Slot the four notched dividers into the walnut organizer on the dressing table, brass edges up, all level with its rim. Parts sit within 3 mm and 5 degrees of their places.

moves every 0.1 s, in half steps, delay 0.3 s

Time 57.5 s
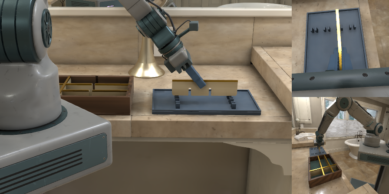C519 R540593560563578499497501400005e448485526

R435492507500462500500
R431498508500460500500
R431498508500460500500
R431500508500460500500
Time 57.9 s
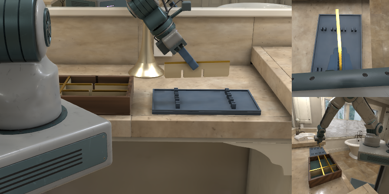C519 R531584561562578511516501401005e440476521

R431500508500460500500
R430502506500458500500
R430500506500458500500
R430500506500460500500
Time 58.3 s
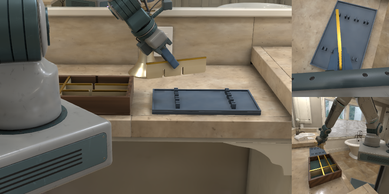C519 R517584563557577528543501410005e430473517

R428500507500460500500
R427502506500460500500
R427502506500460500500
R427502506502460499500
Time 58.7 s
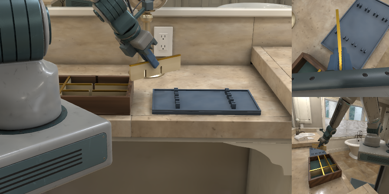C519 R502584564546577543567501426005e422471514

R427502506502458499500
R426502504500458500500
R427502503500460500500e488492486
R430504504501460502500
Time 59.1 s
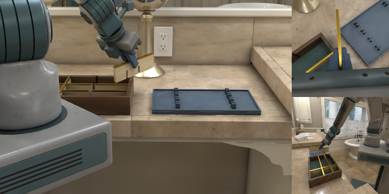C519 R487584565533577555586501448005e414471511

R432504502501460502500
R439508502500460500500
R448510501500464500500
R462520501500476500500
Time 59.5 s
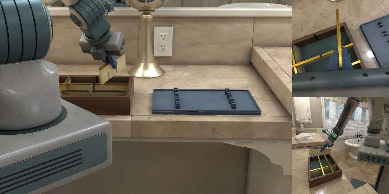C519 R472584566515576563597501475005e412470509

R472526502
R481520501
Re485514503
R502500499
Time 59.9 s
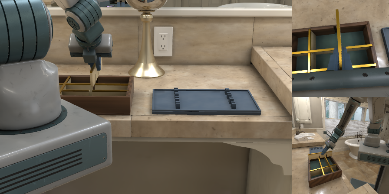C519 R463588566502576564600501496005e409474511

hold
hold
R499508498
R498516497498500501500
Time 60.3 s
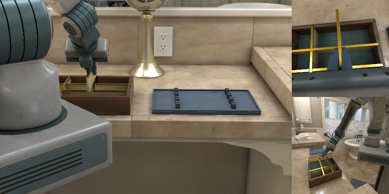C519 R461589566502576564600501496005e407475511

R499520498
R500522500
R500526500
R499528498e481538518
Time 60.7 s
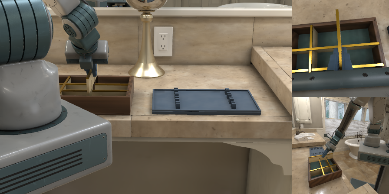C519 R461591566502577564600501496005e407478513

R499532498e472550519
R499534498e475552519
R502534499499500498500e486542519
R502530499e494532516
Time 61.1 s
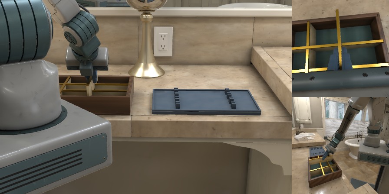C519 R461597566501577564600501496005e404485517

R502518499e499520510
R500508500e501508504
hold
hold
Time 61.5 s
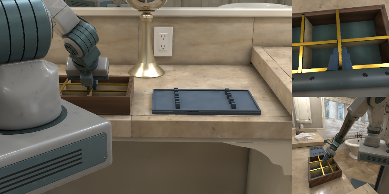C519 R461604566502577564600501496005e401492520

R499500498500500500521
hold
hold
hold
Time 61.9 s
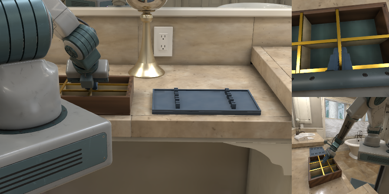C519 R461604566502577564600501496007e402492520

R500496500
R500484500
R502470499
R501450497
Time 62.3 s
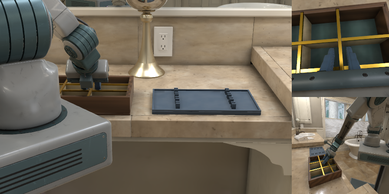C519 R460604566502577564600501496026e401492520

R500432493500500500506e513430458
R498420479e518416444
R500418464500500500511e517412436
R498424458e518418433
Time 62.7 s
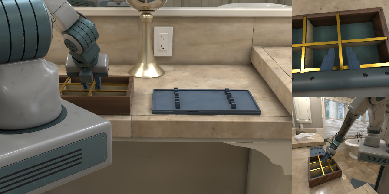C519 R460596566502577564600501496026e402483515

R499436460500500500503e519428434
R500450468
R499466477
R499482488
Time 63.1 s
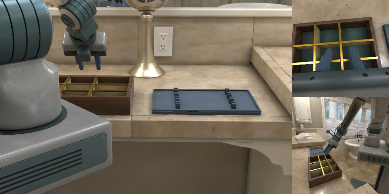C519 R460580559502577564600500496040e406466501

hold
hold
R500500500
hold
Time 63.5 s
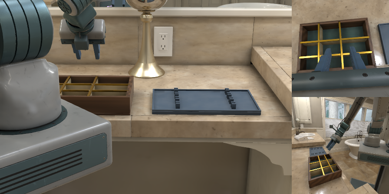C519 R460574555502577564600500496040e408461495

hold
hold
hold
hold
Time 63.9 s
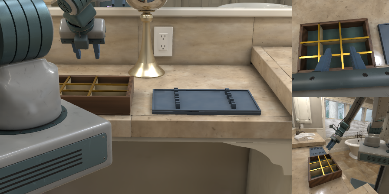C519 R460574555502577564600500496040e408461495

hold
hold
hold
hold
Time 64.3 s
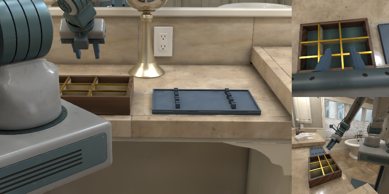C519 R460574555502577564600500496040e408461495

hold
hold
hold
hold
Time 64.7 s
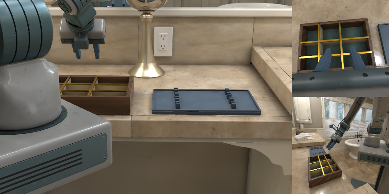C519 R460574555502577564600500496040e408461495

done
